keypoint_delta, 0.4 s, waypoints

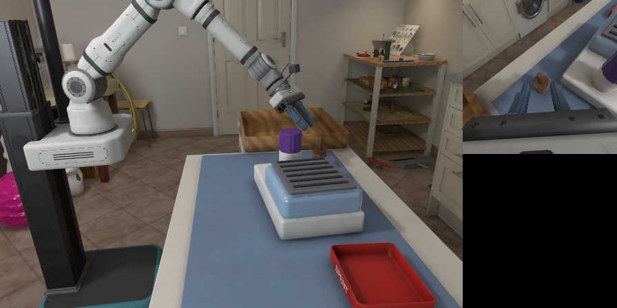R 215 307 1006, 56 69 -46, -63 0 -78, 36. Base. Camera 444, -1 37 93, 100 4 0

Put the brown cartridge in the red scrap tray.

R535542469499500499498500500
